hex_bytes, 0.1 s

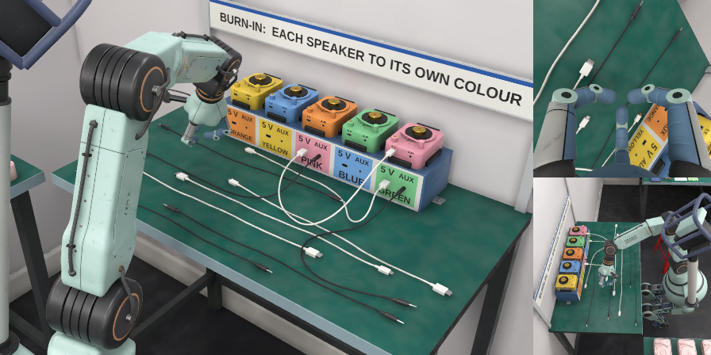R -150 740 1312, -22 90 38, 52 -21 82, 18, tips 0 -18 132, 15 9 133, -15 8 133. Base. Camera 828, 0 54 84, 100 -1 0

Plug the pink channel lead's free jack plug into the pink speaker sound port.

9047D7892861817737DED800800800800800800800800800800800800
